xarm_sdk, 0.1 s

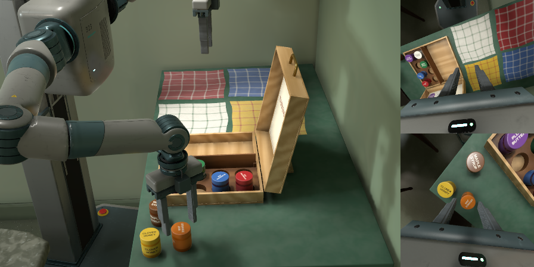R 499 -475 878, 0 1 -100, 67 75 1, 66. L 448 89 1108, 0 -1 -100, -5 100 -1, 47. Base. Camera 829 -1424 1751, -23 82 -52, 97 23 -5
right.set_servo_cartesian([498.9, -475.5, 878.5, 179.7, -0.1, 138.2])
right.set_gripper_position(437)
left.set_servo_cartesian([448.2, 89.0, 1108.3, -179.7, 0.1, -177.4])
left.set_gripper_position(311)
base.move(0.0, 0.0, 0.0)

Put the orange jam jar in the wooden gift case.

right.set_servo_cartesian([499.4, -474.4, 857.9, 179.7, -0.1, 138.2])
left.set_servo_cartesian([448.3, 88.8, 1108.3, -179.6, 0.1, -177.4])
